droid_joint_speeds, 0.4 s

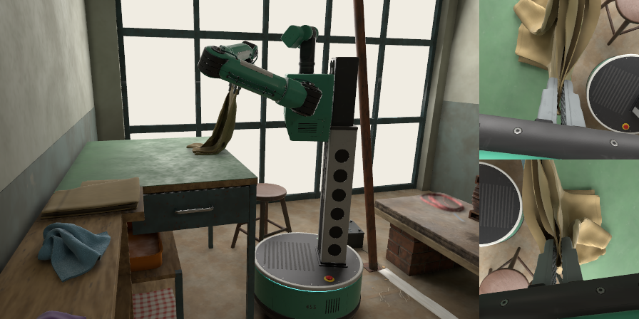R joints 102 60 -66 126 117 -87 -34, 427 -183 1126, 12 42 -90, 94 24 23, 8. L joints 111 18 -73 122 -81 90 30, 388 -46 1123, 29 -24 -93, -94 -24 -24, 6. Torso joints 552. Base. Camera 203 1714 1225, 9 -97 -25, -100 -10 1

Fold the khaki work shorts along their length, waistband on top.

[0.04, -0.10, 0.03, -0.26, 0.01, 0.02, -0.16, 0.95, 0.15, -0.04, 0.03, -0.34, 0.10, 0.22, -0.31, 0.97, 0.000, 0.000, 0.000, 0.000]
